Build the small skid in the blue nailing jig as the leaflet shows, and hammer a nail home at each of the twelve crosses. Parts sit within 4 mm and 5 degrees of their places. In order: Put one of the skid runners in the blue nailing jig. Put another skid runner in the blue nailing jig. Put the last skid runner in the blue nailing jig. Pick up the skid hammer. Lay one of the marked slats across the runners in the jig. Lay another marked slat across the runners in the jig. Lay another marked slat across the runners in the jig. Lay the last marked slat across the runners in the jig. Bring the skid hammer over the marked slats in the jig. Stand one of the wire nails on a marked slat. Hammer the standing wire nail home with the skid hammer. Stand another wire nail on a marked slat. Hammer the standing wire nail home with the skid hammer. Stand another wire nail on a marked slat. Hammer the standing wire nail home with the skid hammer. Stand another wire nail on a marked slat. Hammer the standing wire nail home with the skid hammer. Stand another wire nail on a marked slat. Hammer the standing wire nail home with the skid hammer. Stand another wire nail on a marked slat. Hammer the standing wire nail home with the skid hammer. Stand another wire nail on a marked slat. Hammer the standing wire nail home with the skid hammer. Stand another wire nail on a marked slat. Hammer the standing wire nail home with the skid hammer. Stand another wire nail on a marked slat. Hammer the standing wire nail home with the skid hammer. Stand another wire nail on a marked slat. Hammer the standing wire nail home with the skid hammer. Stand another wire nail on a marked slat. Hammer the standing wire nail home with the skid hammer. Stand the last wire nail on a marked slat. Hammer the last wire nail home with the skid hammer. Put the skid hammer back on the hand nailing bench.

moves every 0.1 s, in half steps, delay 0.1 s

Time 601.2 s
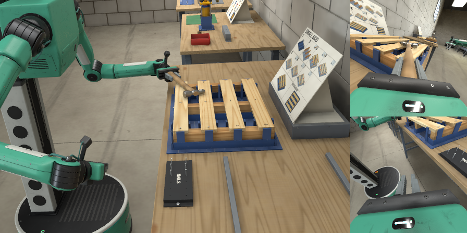C527 R433669503526546585596500471014e334633494 L492666681539498408408494461032e378669738

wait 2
L498496500504500490500
L496494500507500480500
L494490500511500472500
L492486498515498466500
L492482498515498464500
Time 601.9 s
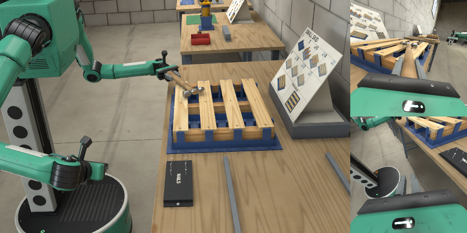C527 R433669503526546585596500471014e334633494 L492665681539498408409511461032e378669737

L492484498515500464500
L490484498515500464500
L488484496515498464500
L486484496515498464500
L488486496513498464500
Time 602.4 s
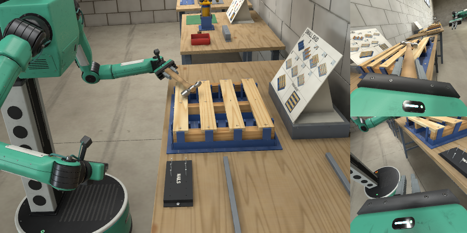C527 R433669503526546585596500471014e334633494 L489661679539498408419547465032e376670735

L488488496513500464500
L486488496515500464500
L484488496515498464500
L484490494515498464500
L484490494513500464500
